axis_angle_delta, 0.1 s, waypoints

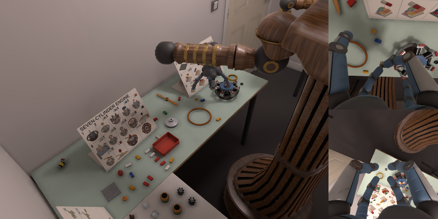R 435 -301 1116, 0 0 -100, 10 100 0, 43, tips 0 -32 179, 32 0 179, 0 31 179, -32 0 179. L 542 135 937, 0 1 -100, 87 -50 0, 10, tips 0 14 163, 116 0 177, 0 -15 163, -117 0 176. Base. Camera -409 981 1965, 64 -32 -70, -52 -85 -9

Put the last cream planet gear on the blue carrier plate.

right position: 0.0 0.0 0.0; rotation: 0.29 0.09 0.95 0.8; gripper: 4.3; thumb: 0.0 -0.1 0.0; index: 0.0 0.0 0.0; middle: 0.0 0.0 0.0; ring: 0.0 0.0 0.0
left position: 0.7 -10.2 0.4; rotation: -0.08 0.00 -1.00 5.8; gripper: 0.0; thumb: 0.0 -0.5 -0.3; index: 0.2 0.0 0.0; middle: 0.0 0.7 -0.5; ring: 0.0 0.0 0.0
base: 0.0 0.0 0.0
